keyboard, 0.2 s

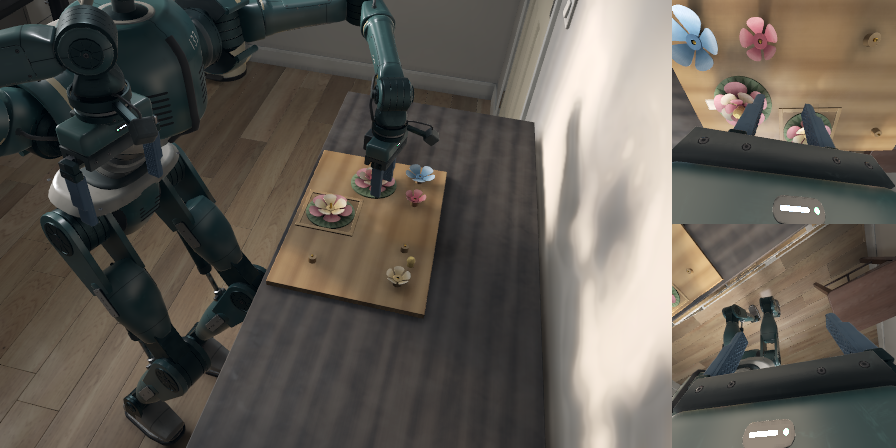R -256 500 611, 0 100 0, -49 0 -87, 110. L 138 753 980, 0 100 -1, -46 -1 -89, 53. Base. Camera 832, 4 67 75, 100 -5 0

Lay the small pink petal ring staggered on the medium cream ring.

L> d40 f1 w11 q2
